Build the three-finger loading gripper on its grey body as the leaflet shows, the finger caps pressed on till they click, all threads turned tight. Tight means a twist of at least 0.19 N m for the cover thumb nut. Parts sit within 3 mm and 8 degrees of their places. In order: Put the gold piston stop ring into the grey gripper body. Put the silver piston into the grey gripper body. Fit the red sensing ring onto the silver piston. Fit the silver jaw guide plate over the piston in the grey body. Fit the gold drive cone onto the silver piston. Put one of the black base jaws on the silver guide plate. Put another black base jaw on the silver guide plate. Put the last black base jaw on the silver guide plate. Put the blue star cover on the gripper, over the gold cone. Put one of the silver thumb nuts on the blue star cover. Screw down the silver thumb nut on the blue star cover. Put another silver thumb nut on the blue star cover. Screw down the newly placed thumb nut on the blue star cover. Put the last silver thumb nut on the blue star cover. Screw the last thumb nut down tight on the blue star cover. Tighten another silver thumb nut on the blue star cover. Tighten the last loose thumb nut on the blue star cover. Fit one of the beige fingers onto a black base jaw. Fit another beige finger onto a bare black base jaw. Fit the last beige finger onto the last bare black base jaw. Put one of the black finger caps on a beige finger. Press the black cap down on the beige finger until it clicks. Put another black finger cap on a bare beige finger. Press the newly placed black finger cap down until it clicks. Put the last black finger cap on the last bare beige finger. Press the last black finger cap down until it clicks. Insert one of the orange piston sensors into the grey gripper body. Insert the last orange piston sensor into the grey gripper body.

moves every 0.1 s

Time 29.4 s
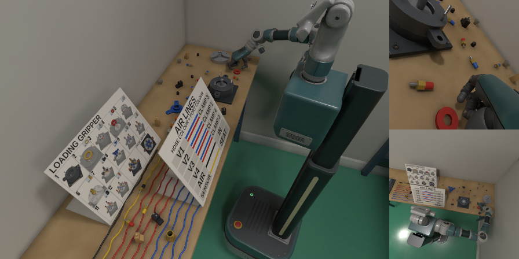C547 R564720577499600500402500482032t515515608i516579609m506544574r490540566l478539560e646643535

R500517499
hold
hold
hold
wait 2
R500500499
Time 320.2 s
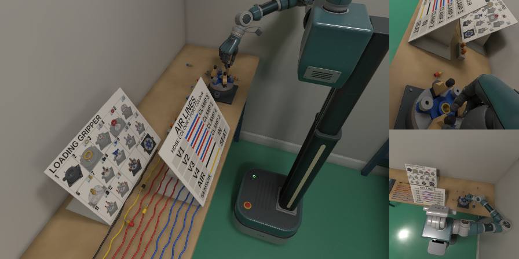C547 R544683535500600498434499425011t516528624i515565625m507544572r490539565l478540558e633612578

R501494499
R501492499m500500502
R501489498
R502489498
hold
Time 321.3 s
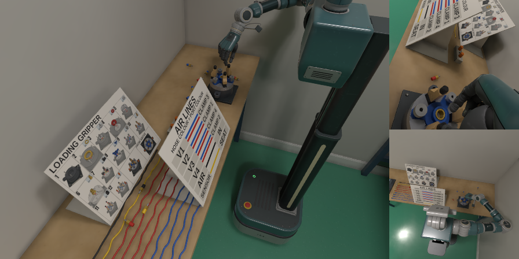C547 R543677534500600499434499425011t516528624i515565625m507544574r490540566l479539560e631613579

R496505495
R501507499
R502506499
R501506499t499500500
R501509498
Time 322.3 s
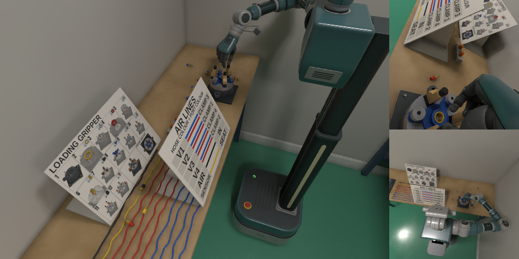C547 R541679532500600501433500425008t516531623i515565625m507544574r490540566l479539560e630615579

R501514500t498494502
hold
Rt498491503
Rt498490503
R501515500t498489503
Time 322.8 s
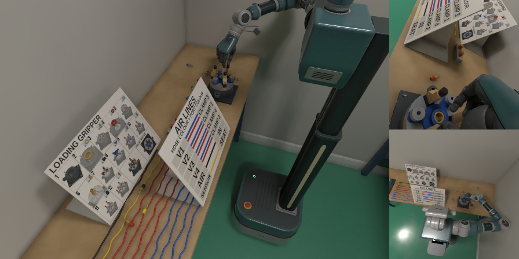C547 R541679532500600501433501425006t515533623i515565625m507544574r490540566l479539560e630615579

R501517500t498487503
R501517500
R501518500t498488502
Rt498489502
Rt497489502
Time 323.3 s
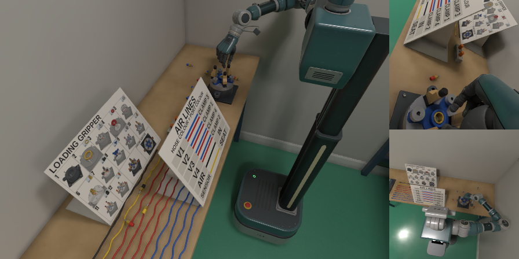C547 R541679532500600501433501426010t516529624i515565625m507544574r490540566l479539560e629615578

Rt497489502
hold
R502517500
R502512500t496488502
R502506501
R502498501
R500490498499499501500t497486501i500503500
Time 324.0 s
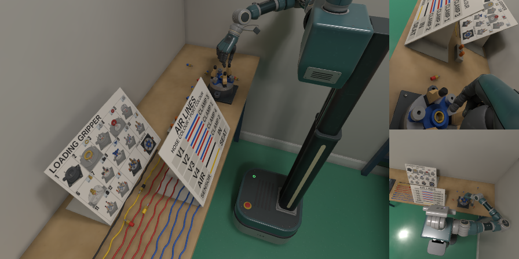C547 R541678532501600501434501425019t513520626i515565625m507544574r490540566l479539560e630614579

R491482488500496502500t499492500i500504500
R481479476502492503500t502504499
R470486465503488504500t503508499
R462494458503485505500e448525493
R458499456503483505500t501504499e441524488
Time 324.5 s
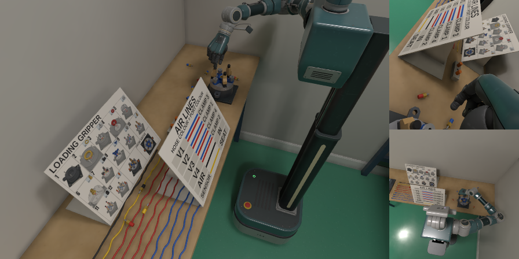C547 R526672517494600504450500413018t515523625i515569625m507544574r490540566l479539560e613623577

R458499455503483505500e441521483
R460499455502483505500e443517479
R460500456502483506500
R459503456502483507500
R459506456501483506500
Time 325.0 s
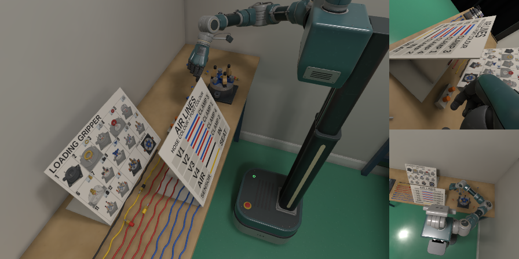C547 R505672495484599504477500403017t515524624i515569625m507544574r490540566l479539560e582632564

R460511457501484506500
R462518458501484506500
R463525460500485506500
R465531462500486506500
R470539468500487506500
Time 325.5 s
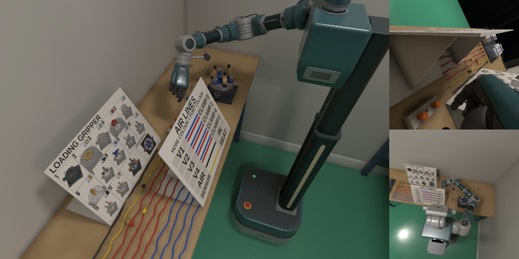C547 R482685471473596498510500400017t515524624i515569625m507544574r490540566l479539560e560638542

R476543475500490505500
R486539485500494503500e490511471
R494531493e496508483
R499518498
R501506499500500501500
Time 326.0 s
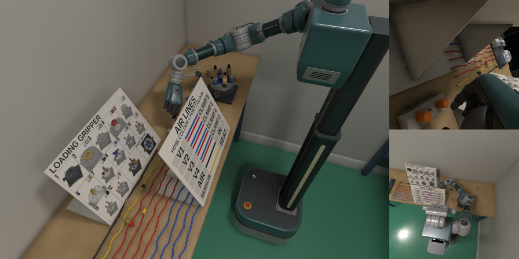C547 R476701465470595495517501402017t515524624i515569625m507544574r490540566l479539560e555643528

R501500500
hold
hold
hold
R509508503
R516516507499500499500
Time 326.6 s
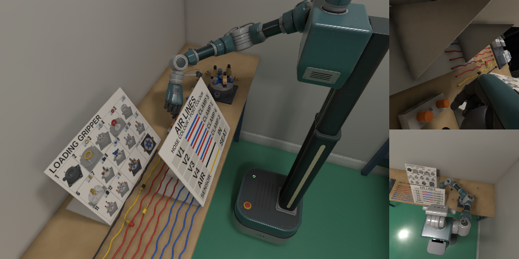C547 R477702466469595495518501402017t515524624i515569625m507544574r490540566l479539560e556644530

R513520506
R505519501500500500500t500502500i500497500
R501514498t500504500i500495500
R501509498t500504500
R501504499t500505500i500495500
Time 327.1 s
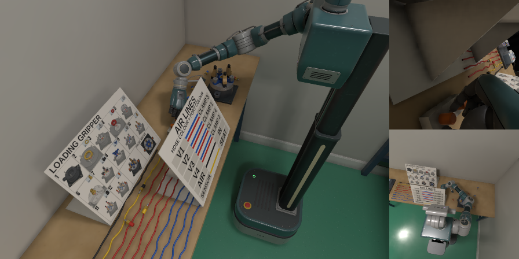C547 R480710468470595494518500402012t515528624i515565625m507544574r490540566l479539560e559648529

Rt500504500i500495500
R500500499t500504500i500495500
Rt500504500i501495500
Rt500501499i500498499
Rt500505498i501494498m500500499r500500499l500500499
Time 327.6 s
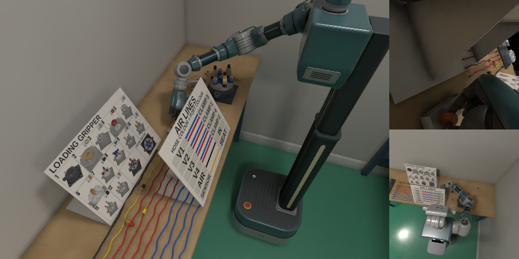C547 R480711468470595494518500402006t515531625i516561626m507544574r490540566l479539560e559648529

R501498499t501510497i502490496m500500497r500500497l500500497
R501486499t501511497i502489496
R501473499500501500500m500500497r500500497l501500497
R504464502500504500500t501511497i501490497m500500497r500500497l501501498
R510463506500509500500m500500497r500500497l501501498e507486526
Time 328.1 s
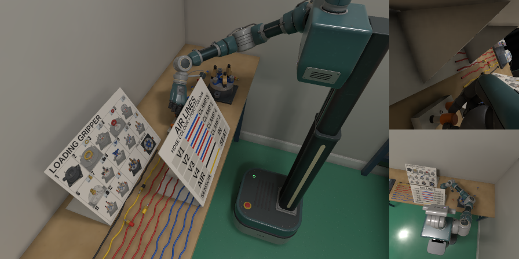C547 R481701468470595495515500401005t515532624i516559625m507544570r490540562l479540556e559646534

R518469513500519500500m500500497r500500497l500500498e518489535
R526480518500528500500e529496538
R530489521500533500500m500500497r500501497l500500498e535502535
R531495522500534499500
R531498521500534499500
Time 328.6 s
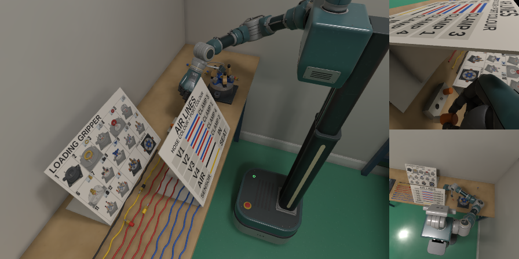C547 R492691478471595509472500404005t515532624i516560625m507544567r491540558l479540553e575644552

R530499522500534500500m500500497r499501499l500501498
R529499523500535500500
R530499523500535500500
R530500523500535500500m500501499r500501499l500501499
R529501524500535499500
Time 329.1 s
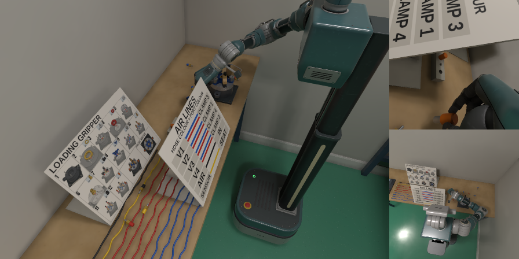C547 R510691493483596525416499445005t515532624i516560625m507545563r490542557l478541551e593652557

R529501524500535499500
R529501524501535499500
R528503523501533499500
R526505521501530499500
R520511515501523499500
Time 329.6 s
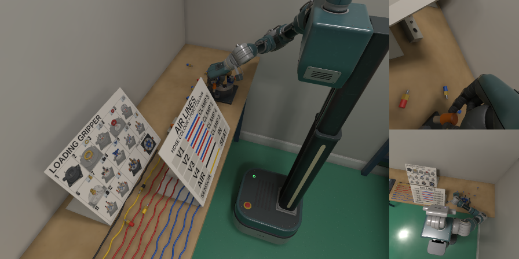C547 R526692506501596528400500504005t515532624i516560625m507545563r490542556l478542551e604659554

R512515509501515499500
R506512504501507499500
hold
hold
hold
hold
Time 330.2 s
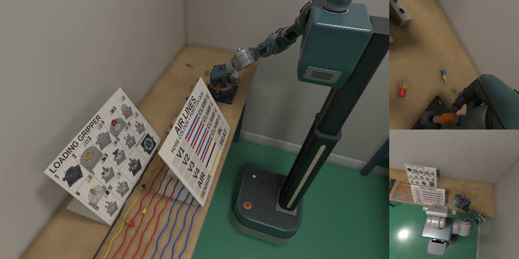C547 R529696509505596529402500518005t515532624i516560625m507545563r490542556l478542551e606661552

R500501499501500499500
R500503499
R499504498501500499500
R499504498501500499500
R500504499
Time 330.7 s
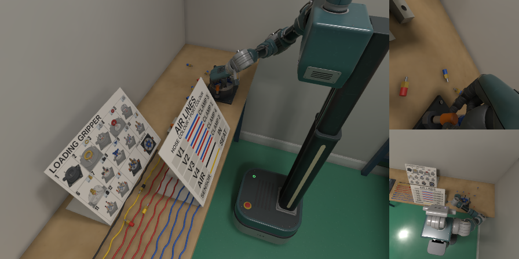C547 R529698509507595530402502518005t515532624i516560625m507545563r490542556l478542551e605662552

R501505499
R501505499
R500505499
R500505499
R501505499e500499502
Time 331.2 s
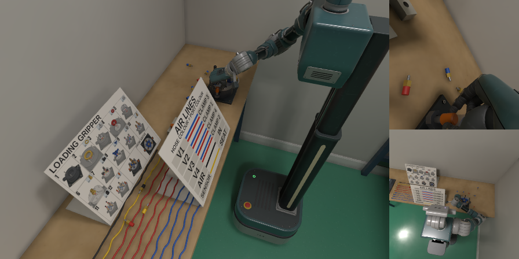C547 R529701509507595530402502518005t515532624i516560625m507545563r490542556l478542551e606662551

R501505498e500499502
R500505499e501499500
R500505499e502500500
R501505499e502500500
R501505499
